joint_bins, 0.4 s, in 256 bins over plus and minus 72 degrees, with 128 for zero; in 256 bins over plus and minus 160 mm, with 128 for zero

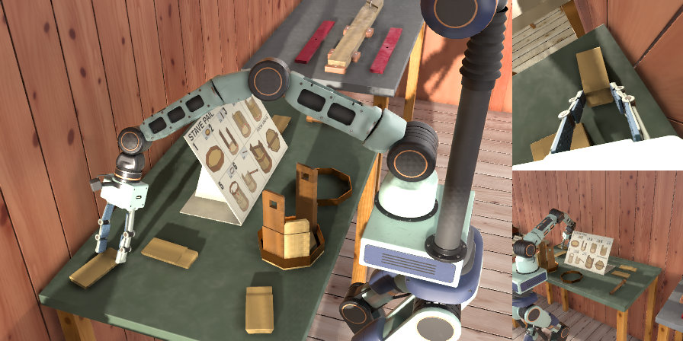R joints -4 61 22 62 8 46 112, 683 296 851, 11 46 -88, 97 -23 0, 57. Torso joints 320. Base. Camera -91 1204 1856, 32 -76 -57, -93 -37 -3

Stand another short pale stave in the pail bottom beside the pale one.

114 106 121 149 117 125 144 87 128 128 128 128
